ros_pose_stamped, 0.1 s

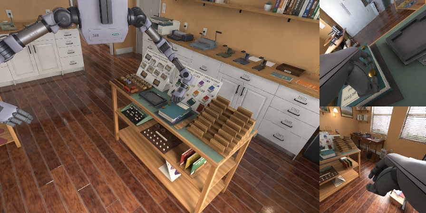R 420 -479 307, -19 49 -85, 81 57 15, 14, tips 15 32 125, 22 62 125, 5 61 126, -11 40 66, -27 37 60. L 253 477 48, 1 -1 -100, -25 97 -1, 10, tips 17 -29 109, 22 -62 110, 5 -45 63, -12 -42 56, -28 -39 51. Base. Camera 1257 -332 867, -69 45 -56, 50 86 8
right_pose: {position: {x: 0.4198, y: -0.4790, z: 0.3072}, orientation: {x: -0.427, y: -0.862, z: -0.186, w: 0.201}}
right_gripper: {position: 0.0140}
right_thumb: {thumb_x: 0.0149, thumb_y: 0.0323, thumb_z: 0.1246}
right_index: {index_x: 0.0218, index_y: 0.0618, index_z: 0.1254}
right_middle: {middle_x: 0.0050, middle_y: 0.0610, middle_z: 0.1256}
right_ring: {ring_x: -0.0113, ring_y: 0.0403, ring_z: 0.0655}
right_little: {little_x: -0.0270, little_y: 0.0374, little_z: 0.0599}
left_pose: {position: {x: 0.2529, y: 0.4774, z: 0.0478}, orientation: {x: -0.127, y: 0.992, z: -0.006, w: 0.004}}
left_gripper: {position: 0.0095}
left_thumb: {thumb_x: 0.0172, thumb_y: -0.0291, thumb_z: 0.1088}
left_index: {index_x: 0.0223, index_y: -0.0624, index_z: 0.1102}
left_middle: {middle_x: 0.0050, middle_y: -0.0449, middle_z: 0.0627}
left_ring: {ring_x: -0.0117, ring_y: -0.0423, ring_z: 0.0564}
left_little: {little_x: -0.0275, little_y: -0.0391, little_z: 0.0509}
base: {forward: 0.0000, left: 0.0000, turn_left: 0.000}

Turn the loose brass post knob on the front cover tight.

right_pose: {position: {x: 0.4195, y: -0.4789, z: 0.3070}, orientation: {x: -0.427, y: -0.862, z: -0.186, w: 0.201}}
right_gripper: {position: 0.0139}
right_thumb: {thumb_x: 0.0149, thumb_y: 0.0321, thumb_z: 0.1247}
right_index: {index_x: 0.0217, index_y: 0.0622, index_z: 0.1257}
right_ring: {ring_x: -0.0115, ring_y: 0.0403, ring_z: 0.0656}
right_little: {little_x: -0.0270, little_y: 0.0374, little_z: 0.0600}
left_pose: {position: {x: 0.2526, y: 0.4776, z: 0.0476}, orientation: {x: -0.123, y: 0.992, z: -0.006, w: 0.004}}
left_gripper: {position: 0.0117}
left_thumb: {thumb_x: 0.0167, thumb_y: -0.0267, thumb_z: 0.1088}
left_index: {index_x: 0.0223, index_y: -0.0644, index_z: 0.1102}
left_middle: {middle_x: 0.0050, middle_y: -0.0450, middle_z: 0.0626}
left_ring: {ring_x: -0.0116, ring_y: -0.0423, ring_z: 0.0563}
left_little: {little_x: -0.0277, little_y: -0.0388, little_z: 0.0508}
base: {forward: 0.0001, left: 0.0000, turn_left: 0.000}
